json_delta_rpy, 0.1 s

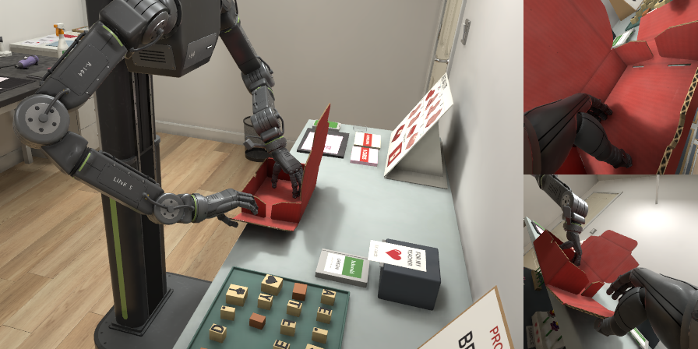R 318 -230 859, 50 45 -74, 55 50 67, 41, tips 13 12 105, 18 66 106, 4 66 105, -10 66 102, -23 68 92. L 367 20 814, 0 0 -100, -90 43 0, 66, tips 12 0 105, 17 -79 106, 3 -78 105, -10 -81 102, -23 -81 89. Base. Camera 590 -1135 1430, -22 87 -44, 96 27 5

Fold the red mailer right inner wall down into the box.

{"right": {"position": {"x": 0.9, "y": 14.9, "z": 12.9}, "rotation": {"roll": -1.3, "pitch": 1.3, "yaw": 2.1}, "grip": 0.50, "thumb": {"thumb_x": -1.0, "thumb_y": 0.2, "thumb_z": 0.0}}, "left": {"grip": 0.86}}
